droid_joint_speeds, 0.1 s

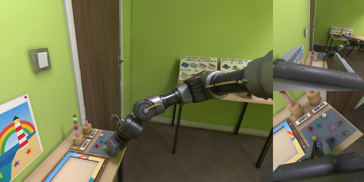R joints 58 41 -89 94 -33 -46 -67, 609 -255 26, 60 4 -80, 6 -100 -1, 25. L joints 63 45 -23 123 -64 1 -89, 536 147 503, 45 -86 -24, -89 -44 -9, 110. Torso joints 789. Camera 180 79 524, 59 -71 -37, -76 -65 2

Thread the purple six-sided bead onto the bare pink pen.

[0.00, 0.00, 0.00, 0.00, 0.00, 0.00, 0.00, 0.77, 0.00, 0.00, 0.00, 0.00, 0.00, 0.00, 0.00, 0.00, 0.000]
